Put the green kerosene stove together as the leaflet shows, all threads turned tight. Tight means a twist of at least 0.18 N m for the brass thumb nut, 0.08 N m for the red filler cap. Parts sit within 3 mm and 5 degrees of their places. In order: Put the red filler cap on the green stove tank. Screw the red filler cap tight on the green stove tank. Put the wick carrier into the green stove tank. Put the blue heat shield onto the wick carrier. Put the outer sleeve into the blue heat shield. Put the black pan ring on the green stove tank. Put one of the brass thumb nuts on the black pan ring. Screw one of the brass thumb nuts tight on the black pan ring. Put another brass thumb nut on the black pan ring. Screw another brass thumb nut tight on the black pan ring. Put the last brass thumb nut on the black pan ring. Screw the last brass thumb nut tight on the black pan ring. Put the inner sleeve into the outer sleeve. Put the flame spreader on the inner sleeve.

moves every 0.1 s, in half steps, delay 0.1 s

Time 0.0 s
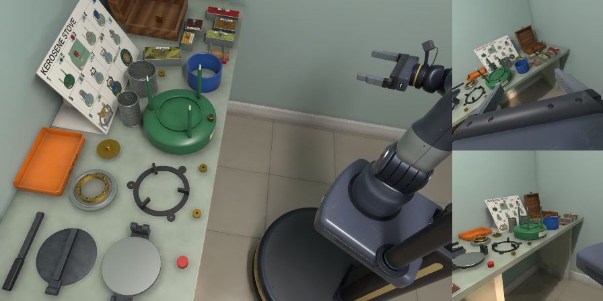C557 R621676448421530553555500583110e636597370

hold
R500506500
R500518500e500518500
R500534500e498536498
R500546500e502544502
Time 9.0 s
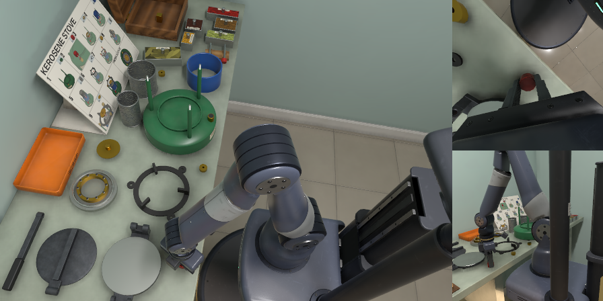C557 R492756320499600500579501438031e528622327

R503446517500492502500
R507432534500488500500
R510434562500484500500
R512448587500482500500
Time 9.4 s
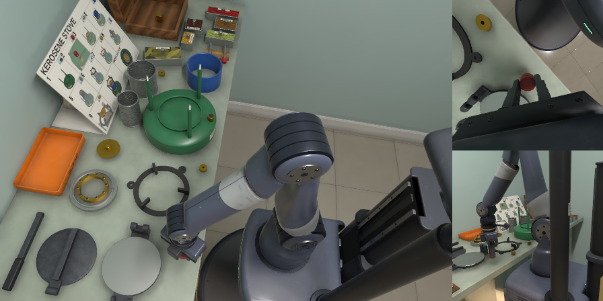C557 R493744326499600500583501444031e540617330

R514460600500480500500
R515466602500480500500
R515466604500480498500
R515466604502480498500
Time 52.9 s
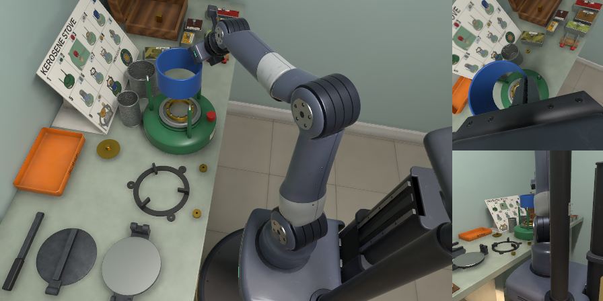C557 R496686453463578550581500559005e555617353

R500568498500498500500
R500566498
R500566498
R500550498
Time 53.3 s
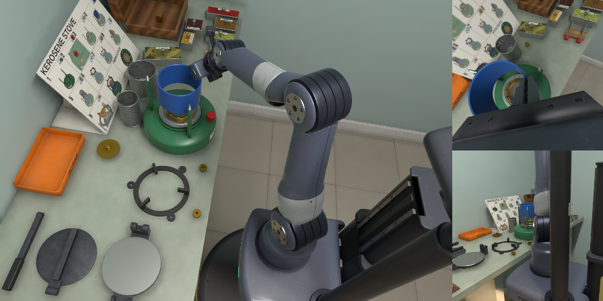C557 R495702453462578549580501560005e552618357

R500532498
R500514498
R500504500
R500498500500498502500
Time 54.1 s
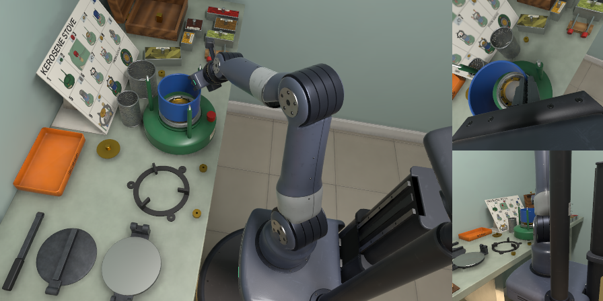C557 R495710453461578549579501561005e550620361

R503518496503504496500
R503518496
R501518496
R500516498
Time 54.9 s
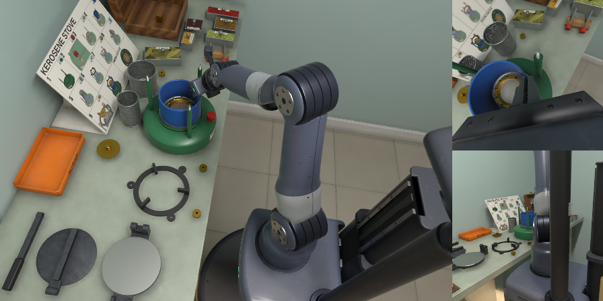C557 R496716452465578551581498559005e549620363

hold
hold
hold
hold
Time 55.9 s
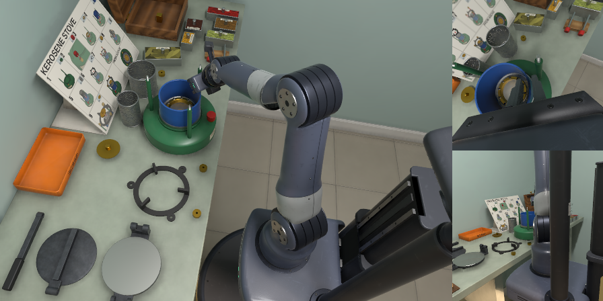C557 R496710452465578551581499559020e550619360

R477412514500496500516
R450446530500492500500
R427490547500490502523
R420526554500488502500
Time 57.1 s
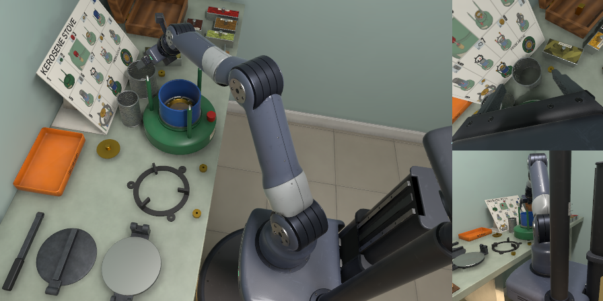C557 R455712478453577543566499575102e528641387

R457560527504494503500
R477548514
R493532503
R502514498
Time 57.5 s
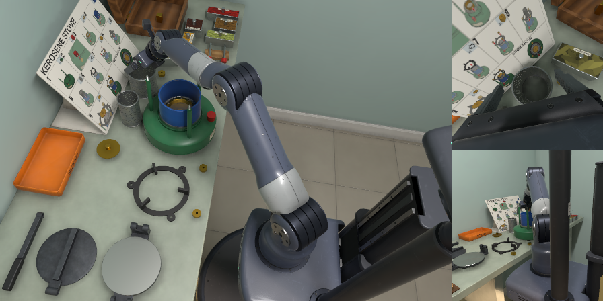C557 R445724484449576541563499578109e521654395

hold
hold
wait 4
R502496500
hold
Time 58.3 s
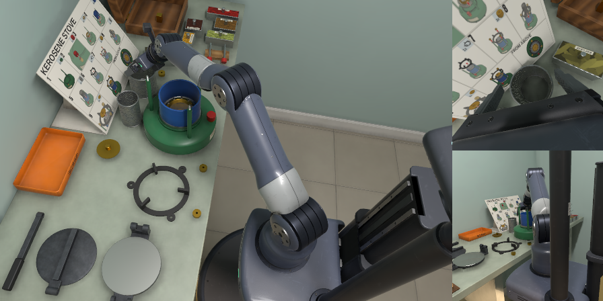C557 R445726484449576541563499578109e521655395

hold
hold
R500512498500498500500
R500526498498498500495
R502532500
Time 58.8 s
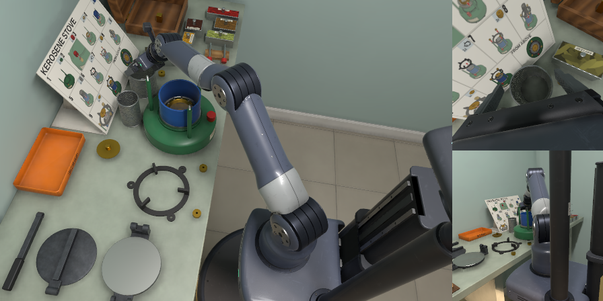C557 R445727485449576541562499578109e521655395

R502528500
R500516498
R500504498
hold
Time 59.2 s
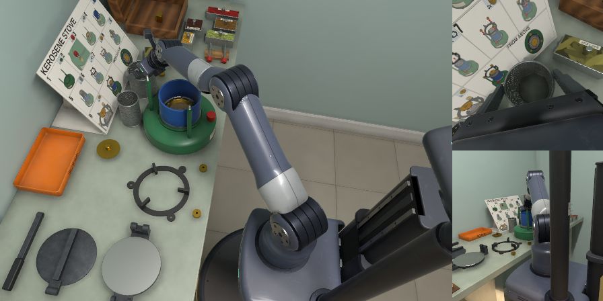C557 R445733485449576540562500578104e520658397

R502498498500500500495
hold
R502498498500500500495
hold
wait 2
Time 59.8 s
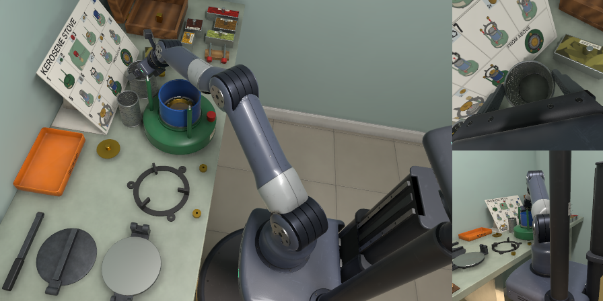C557 R445733485449576540562500579101e520658397

R502484498
R503466496500498500500
R510438491500496500500
R517416485500492500500
R526402476500488500500
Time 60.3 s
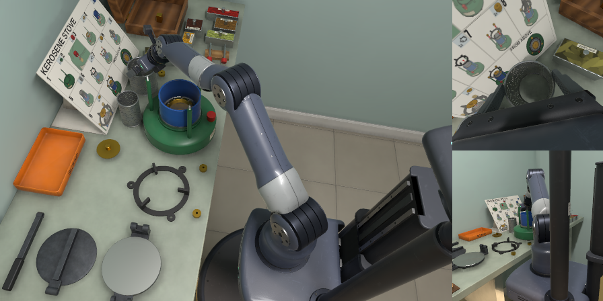C557 R446726484449576539561500579101e522654395

R531398473500486498500
R531396471498486498500
R533396471498486498500
R534396469500484500500
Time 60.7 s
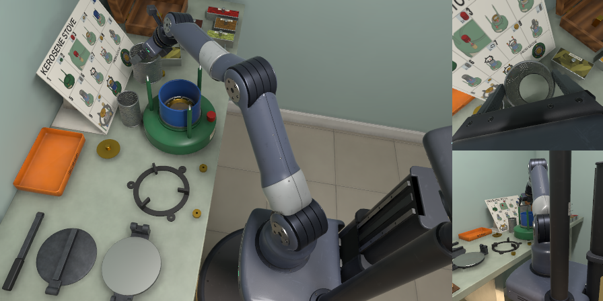C557 R452705479446577534553500585101e529643389

R537398464500484500500
R544412453498484500500
R553424438498484500500
R561444425500482500500
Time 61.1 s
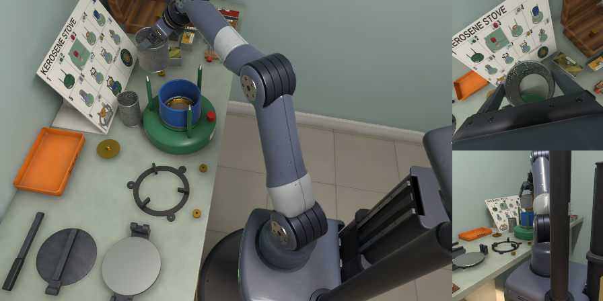C557 R461684470443577527543500590101e537633382

R567464416500482500500
R565490412500484500500
R560512419498484500500
R547534435498484500500
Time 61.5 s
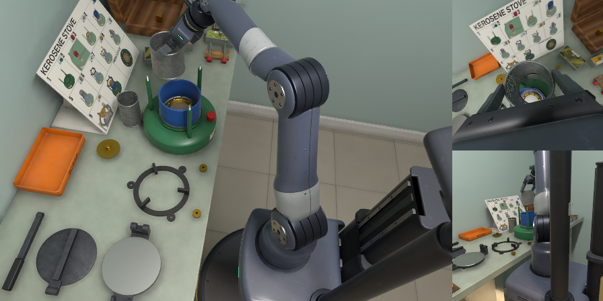C557 R474676453440577520531499595101e548622367

R534552453500486500500
R519564473500488502500
R509568485500490502500
R505572493500490500500
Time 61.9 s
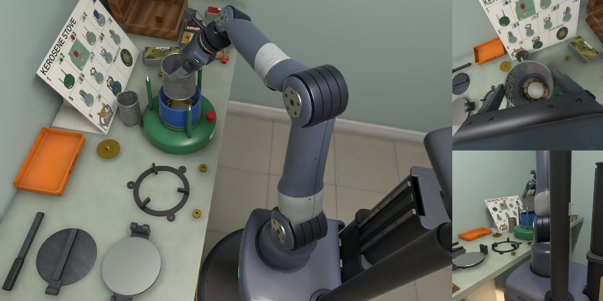C557 R482686442437577514520499598101e552619361

R502566498500492500500
R500554498500494500500
R500536498
R500516498
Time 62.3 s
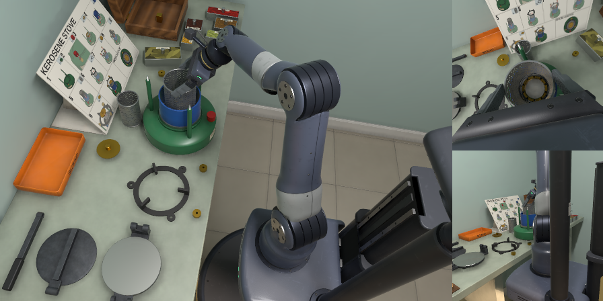C557 R482701442437577509514500599101e550621366

hold
hold
R500506500
R500512500
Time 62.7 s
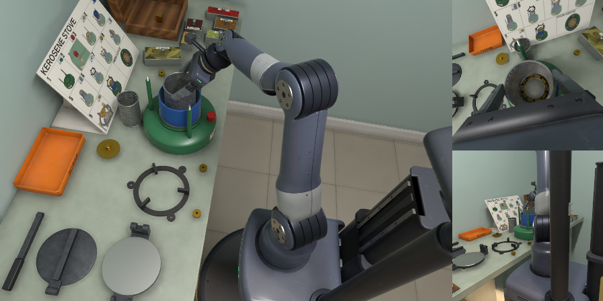C557 R482703442437577509514499599101e550622367

R500518498502500502500
R500520498
R500522500
R500520500
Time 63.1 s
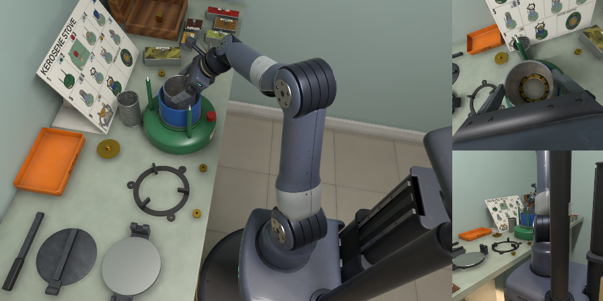C557 R482707442436576510514499599101e549622368

R500516498
R500512498
R500506500
R500502500
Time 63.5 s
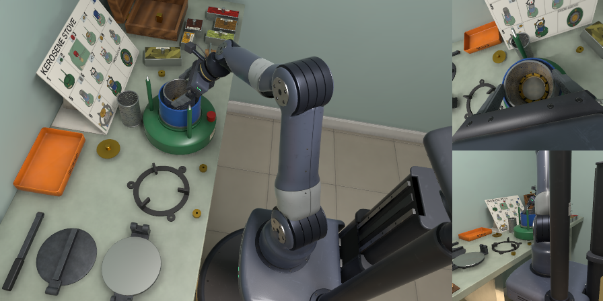C557 R482711442436576510514499599101e549623370

hold
hold
R500500498500500500510
hold
hold
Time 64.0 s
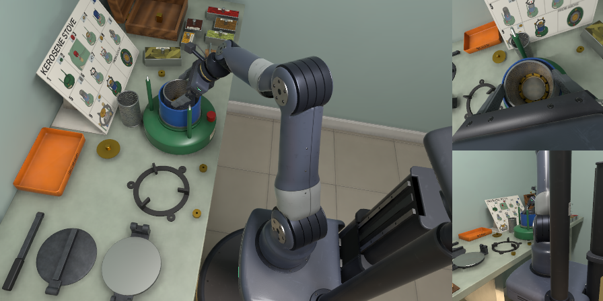C557 R482711442436576510514499599104e548623370

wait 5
R500500500
hold
hold
hold
R500486498
R501470494500500500495
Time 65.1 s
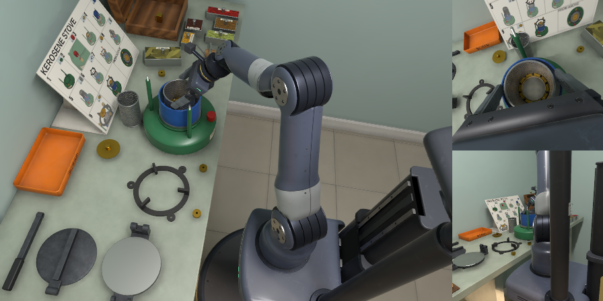C557 R482711442436576510514499599110e548624370

R504448478
R505434456
R509442424500500498495
R510464404
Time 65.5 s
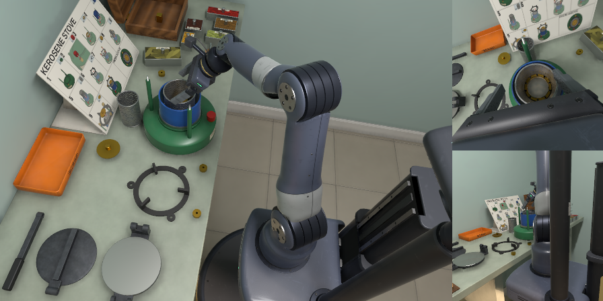C557 R482701437436576510514499599105e551620362

R510474394500500500495
R512476391
R512476392498500498495
R512476392
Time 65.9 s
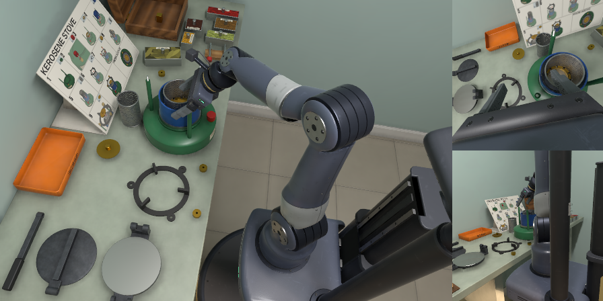C557 R485695414436576510515499599095e560614342

R512478391498498498495
R512484391
R511506398498500500495
R509532408
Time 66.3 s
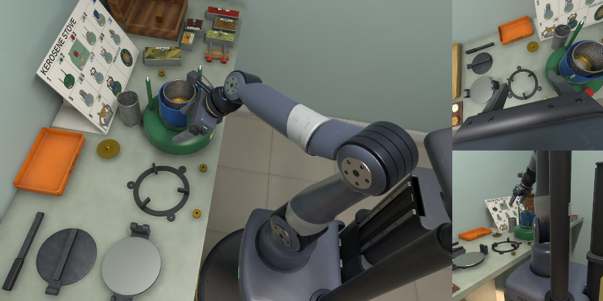C557 R487690390437577510514499599085e573615323

R507568434500498500495
R502594466500498498500
R498608488498500498495
R498610498
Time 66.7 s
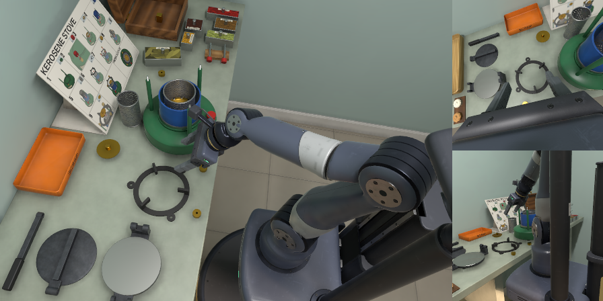C557 R488704376437577510514499599075e578616321

R502604502498500500495
R502594502
R500590502500500500495
R500582500
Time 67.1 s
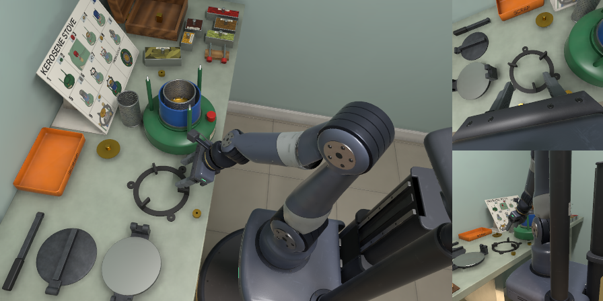C557 R488727375438578509514500599065e561614336

R502572500502500500495
R502554502
R500530502502500500495
R500512502
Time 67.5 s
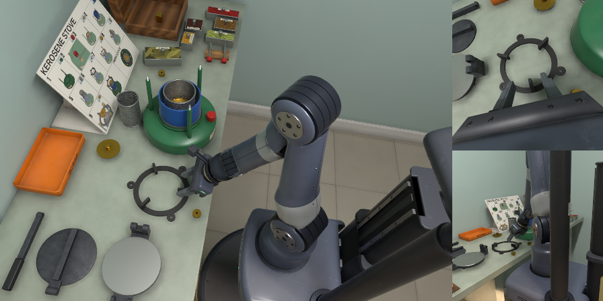C557 R488743376438578509514500599055e545618351

R500502500500500500495
hold
R500498500500500500495
hold
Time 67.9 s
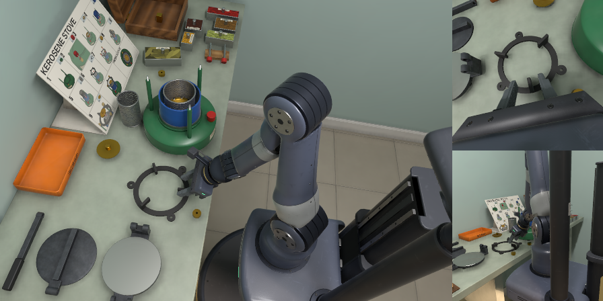C557 R488744376438578509514500599045e543619353

R500500500500498500495
hold
R500498502500500500495
R500504500
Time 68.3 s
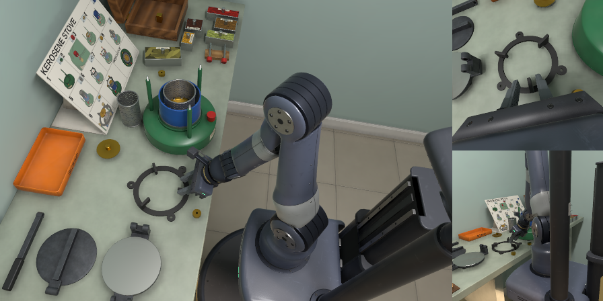C557 R488744376438578509513499599035e543619353

R500514500
R502524500500500498494
R502534502
R500534500500500500485
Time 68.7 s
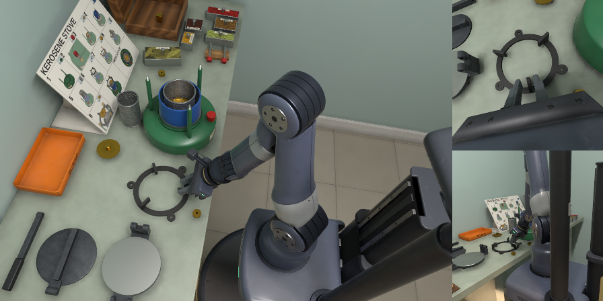C557 R488747376438578509514499599024e540620356

R500528500
R502518500
hold
hold
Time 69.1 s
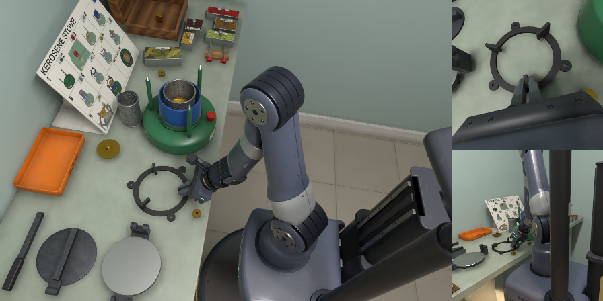C557 R488754376438578509513499599008e533625362

hold
R500500500500500500492
hold
hold
hold
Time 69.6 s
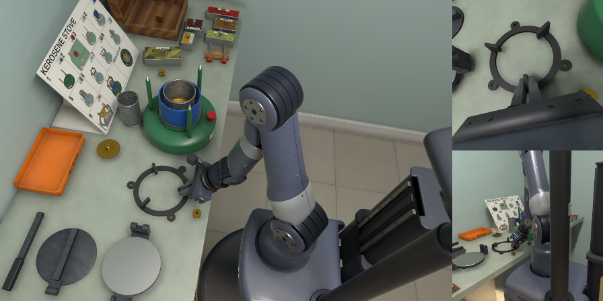C557 R488754376438578509514499599008e533625362

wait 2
R500488500
R500474500
R496450501500498502500
R493430503
R491416505
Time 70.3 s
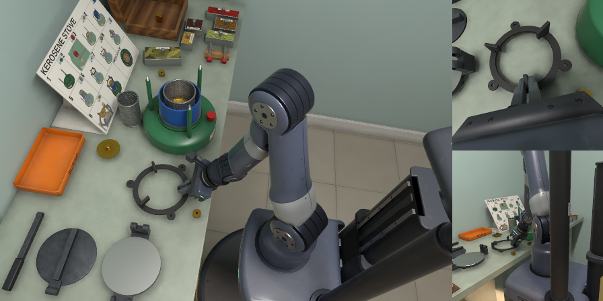C557 R487748376439579508513500599008e539621357

R489410506
R488412508
R488408508
R488404508
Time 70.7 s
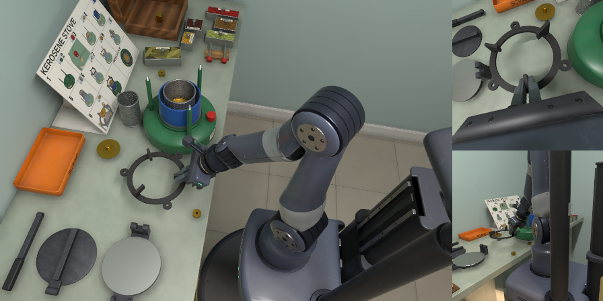C557 R485730377439579508512499599008e556615341

R488402508
R487400508
R487400508
R487402508
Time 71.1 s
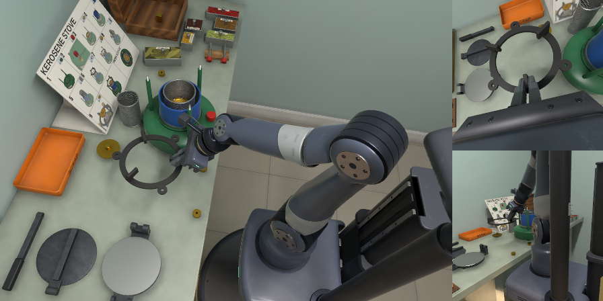C557 R483710379439579508513500599008e570614329

R487412508
R489430506
R491452505
R496472501
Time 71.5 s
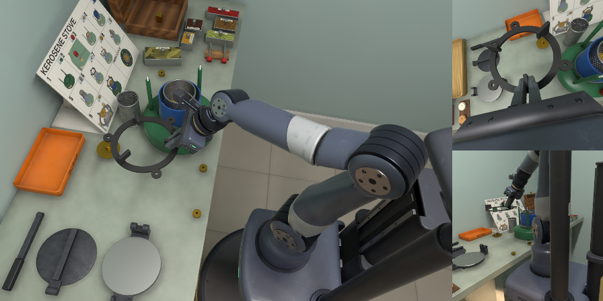C557 R481691380439579508513499599008e576615324

hold
hold
hold
hold
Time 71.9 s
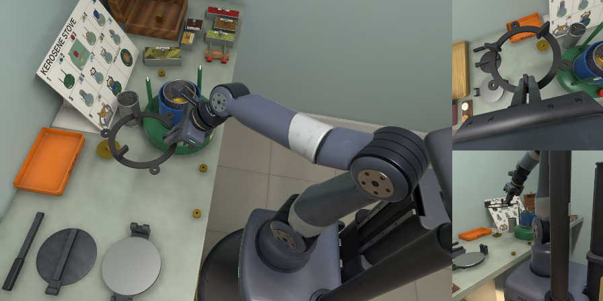C557 R480688380439579508513500599008e576615323

hold
R498498502
hold
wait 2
B500497500
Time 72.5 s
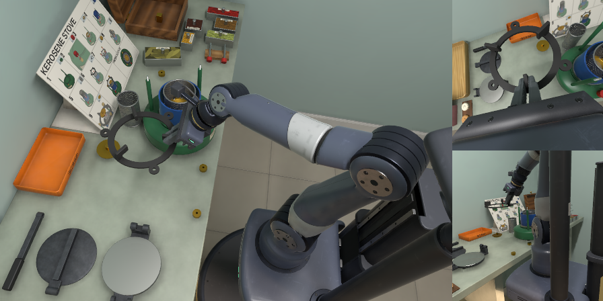C557 R480688380439579508513500599008e576615323

B500488500
B501474499
R501498506499500504500 B501460498
B501450498
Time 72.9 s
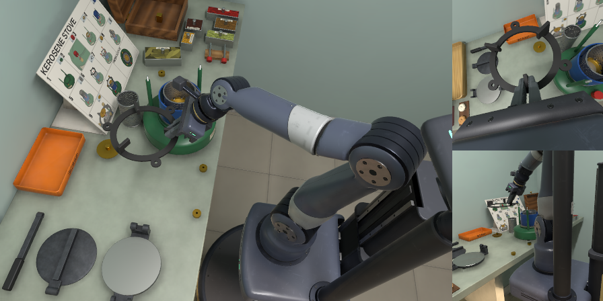C557 R481688388439579509513499599008e576615329

B501444498
B501443497
B501444497
B501449498
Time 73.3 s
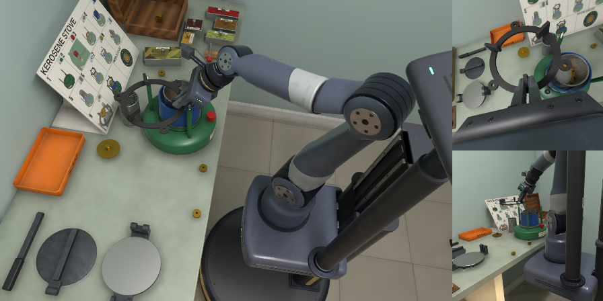C557 R484688414439579509514500599008e579615352

B500458499
B500470499
R501496496502500502500 B500485499
hold
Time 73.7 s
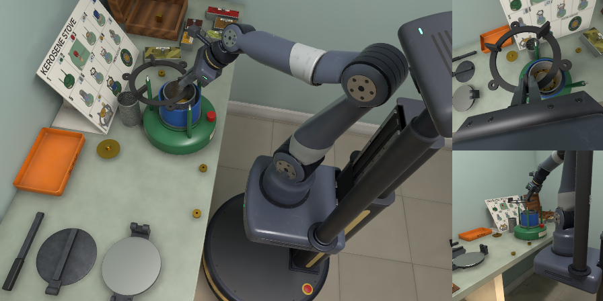C557 R486688431439579509514500599008e581615371

hold
hold
hold
R513500508
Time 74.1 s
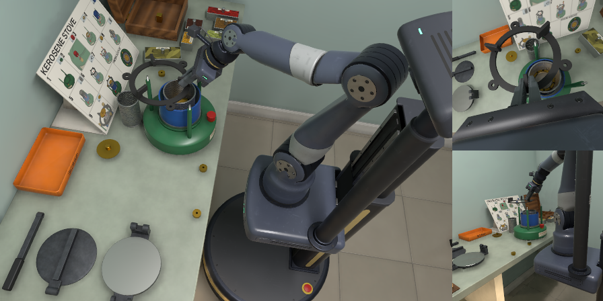C557 R486688430439579509514499599008e581615372

R526504516
R544508530
R554512539
R547510534
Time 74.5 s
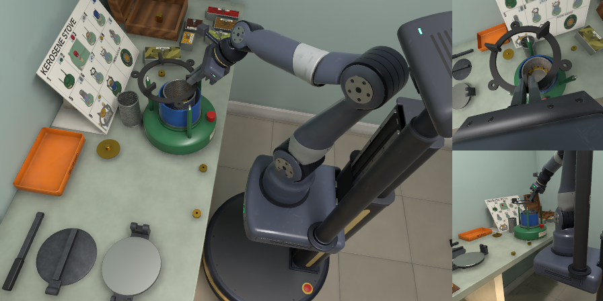C557 R493690435439578509514500599008e581615370

R533506524
R516502511
hold
R500498500
